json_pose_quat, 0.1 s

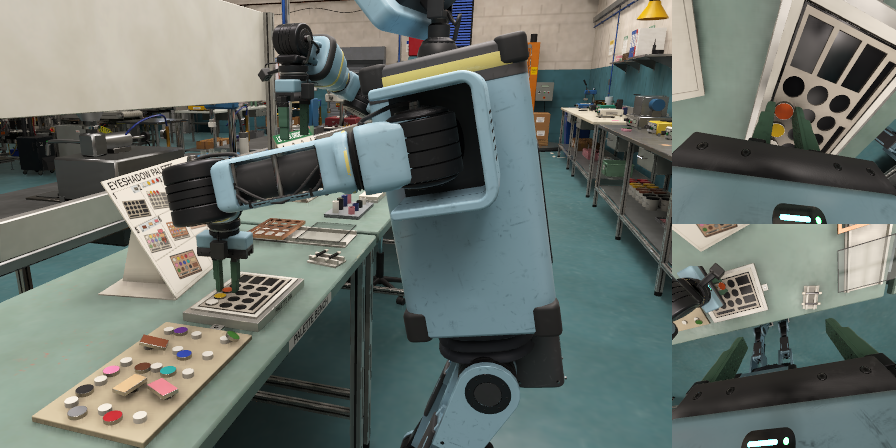R 389 -187 356, 0 0 -100, 0 -100 0, 110. L 468 26 38, 0 0 -100, -99 -13 0, 25. Base. Camera -89 964 467, 30 -92 -26, -95 -31 0
{"right": {"position": [0.389, -0.187, 0.356], "rotation": [0.002, 1.000, 0.000, 0.001], "gripper": 0.110}, "left": {"position": [0.468, 0.026, 0.038], "rotation": [0.000, -0.753, 0.658, -0.002], "gripper": 0.025}, "base": [0.000, 0.000, 0.000]}

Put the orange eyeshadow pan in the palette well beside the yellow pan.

{"left": {"position": [0.468, 0.027, 0.038], "rotation": [0.001, -0.753, 0.658, -0.002], "gripper": 0.022}}
